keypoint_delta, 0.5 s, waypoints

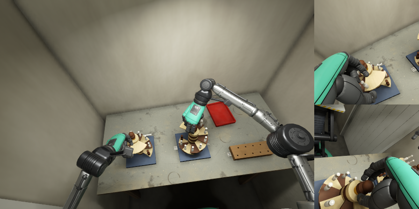R 99 670 364, 0 100 0, -64 0 -76, 26, tips 15 26 125, 24 68 126, 6 66 126, -10 40 66, -22 39 59. L -182 606 245, 26 97 3, 11 0 -99, 20, tips 15 -22 124, 15 -71 125, 6 -43 74, -10 -41 66, -21 -39 59. Base. Camera 1741, -9 79 61, 99 12 0

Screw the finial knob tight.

R501499499496500465506500539t501522494i499486496m499487496r500500497l501501498 L500500500500500504501500495t500500500i500501500m500500500r500500499l500500500 B500500500
